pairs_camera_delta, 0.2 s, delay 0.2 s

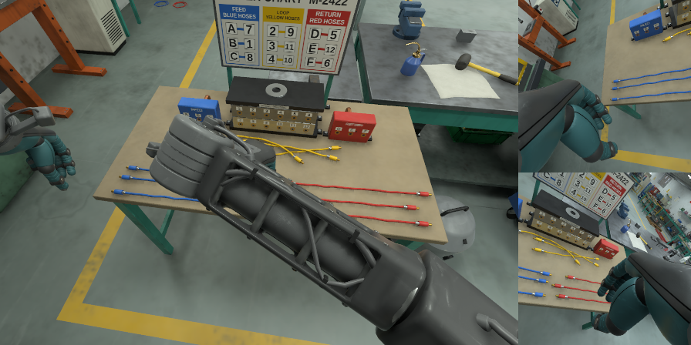R -15 22 487, 7 60 79, 55 -69 47, 28, tips 15 25 124, 23 68 125, 6 68 125, -10 40 66. L -381 9 488, 4 77 63, 41 57 -72, 28, tips 15 -25 125, 23 -68 125, 7 -68 125, -10 -40 66. Base. Camera 1652, 0 -58 -82

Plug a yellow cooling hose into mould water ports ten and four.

R: position x=+6 y=-7 z=-3 rotation rx=-0.1 ry=+1.4 rz=+0.8 thumb thumb_x=+0 thumb_y=+0 thumb_z=+0 index index_x=+0 index_y=+0 index_z=+1 middle middle_x=+0 middle_y=+0 middle_z=+0 ring ring_x=+0 ring_y=+0 ring_z=+0 | L: position x=+0 y=+0 z=+0 grip=-1 thumb thumb_x=+0 thumb_y=+0 thumb_z=+0 index index_x=+0 index_y=+0 index_z=+1 middle middle_x=+0 middle_y=+0 middle_z=+0 ring ring_x=+0 ring_y=+0 ring_z=-1
